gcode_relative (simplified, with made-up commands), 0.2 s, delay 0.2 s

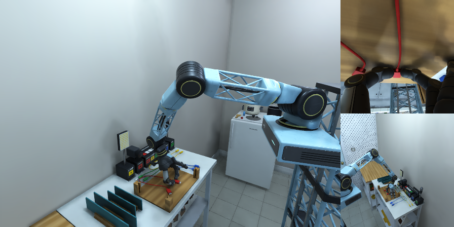R 617 10 14, -44 2 -90, -16 -99 6, 14, tips 0 -20 157, 30 124 158, 0 17 159, -30 125 156. Camera 381 921 710, 27 -92 -28, -96 -29 1

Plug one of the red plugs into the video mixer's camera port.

G91 G1 X-0.1 Y-0.3 Z11.1 A0.0 B-0.1 C0.3 S0.0
